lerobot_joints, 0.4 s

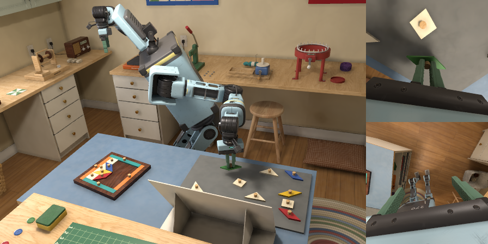R joints 156 38 -81 99 -52 115 -109, 390 -185 447, 0 0 -100, 0 -100 0, 110. L joints -52 7 88 105 -102 92 18, -173 618 66, -1 1 -100, 100 -7 -1, 13. Torso joints 401. Base. Camera 110 1813 971, -6 -87 -48, -99 11 -8
{"right_j1.pos": 155.6, "right_j2.pos": 38.2, "right_j3.pos": -81.4, "right_j4.pos": 98.5, "right_j5.pos": -52.2, "right_j6.pos": 114.8, "right_j7.pos": -108.7, "right_grip.pos": 100, "left_j1.pos": -51.5, "left_j2.pos": 6.6, "left_j3.pos": 88.1, "left_j4.pos": 105.0, "left_j5.pos": -101.6, "left_j6.pos": 92.2, "left_j7.pos": 17.6, "left_grip.pos": 12, "t1.pos": 401.2, "forward.pos": 0.0, "left.pos": 0.0, "turn_left.pos": 0.0}

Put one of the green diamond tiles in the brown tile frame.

{"right_j1.pos": 155.7, "right_j2.pos": 38.2, "right_j3.pos": -81.4, "right_j4.pos": 98.5, "right_j5.pos": -52.2, "right_j6.pos": 114.9, "right_j7.pos": -108.7, "right_grip.pos": 100, "left_j1.pos": -51.2, "left_j2.pos": 10.7, "left_j3.pos": 87.3, "left_j4.pos": 117.2, "left_j5.pos": -100.6, "left_j6.pos": 94.7, "left_j7.pos": 18.7, "left_grip.pos": 0, "t1.pos": 400.5, "forward.pos": 0.0, "left.pos": 0.0, "turn_left.pos": 0.0}
